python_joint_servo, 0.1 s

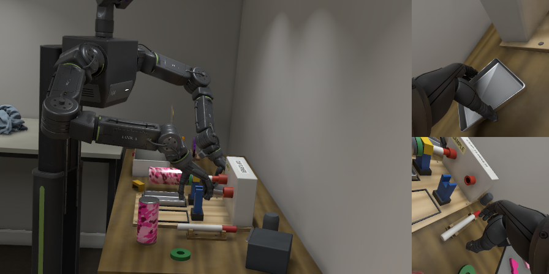R joints 30 64 -43 99 77 -49 -19, 502 -301 141, 0 0 -100, 76 64 0, 61, tips 13 2 104, 18 76 105, 4 75 105, -11 76 102, -23 77 91. L joints 73 45 -124 98 14 -44 103, 496 212 17, 0 0 -100, -100 2 0, 81, tips 13 10 103, 18 -91 103, 3 -90 105, -11 -90 102, -24 -85 87. Torso joints 841. Base. Camera 844 -1643 624, -23 95 -22, 96 25 9
right.servo_j([0.519, 1.116, -0.746, 1.735, 1.351, -0.848, -0.324])
right.gripper.move(0.061)
right.move_thumb(0.013, 0.002, 0.104)
right.move_index(0.018, 0.076, 0.105)
right.move_middle(0.004, 0.075, 0.105)
right.move_ring(-0.011, 0.076, 0.102)
right.move_little(-0.023, 0.077, 0.091)
left.servo_j([1.273, 0.778, -2.158, 1.711, 0.250, -0.770, 1.791])
left.gripper.move(0.081)
left.move_thumb(0.013, 0.010, 0.103)
left.move_index(0.018, -0.091, 0.103)
left.move_middle(0.003, -0.090, 0.105)
left.move_ring(-0.011, -0.090, 0.102)
left.move_little(-0.024, -0.085, 0.087)
torso.move(0.841)
base.move(0.000, 0.000, 0.000)

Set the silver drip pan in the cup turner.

right.servo_j([0.519, 1.115, -0.746, 1.734, 1.351, -0.849, -0.324])
right.move_thumb(0.013, 0.002, 0.105)
right.move_ring(-0.011, 0.077, 0.102)
left.servo_j([1.271, 0.777, -2.157, 1.708, 0.245, -0.770, 1.794])
left.gripper.move(0.073)
left.move_thumb(0.012, -0.014, 0.107)
left.move_index(0.018, -0.077, 0.108)
left.move_middle(0.003, -0.080, 0.107)
left.move_ring(-0.010, -0.085, 0.103)
left.move_little(-0.023, -0.083, 0.088)
